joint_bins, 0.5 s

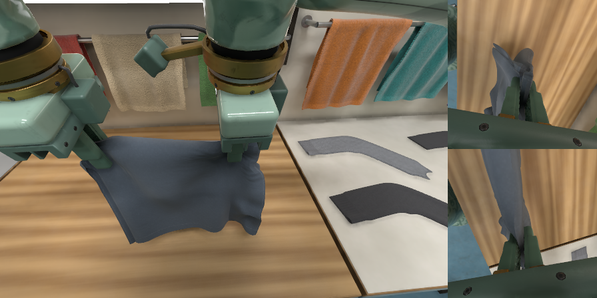R joints 137 17 -82 110 -110 117 -39, 440 -15 252, 19 1 -98, 98 9 19, 7. L joints 146 47 -91 127 154 -116 34, 428 176 252, 19 2 -98, 98 9 19, 9. Torso joints 146. Base. Head 0 42. Camera 245 0 431, 74 0 -67, 0 -100 0

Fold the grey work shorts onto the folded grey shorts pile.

126 128 125 129 128 124 129 10 124 128 127 128 125 129 127 13 135 128 128 128 128 128
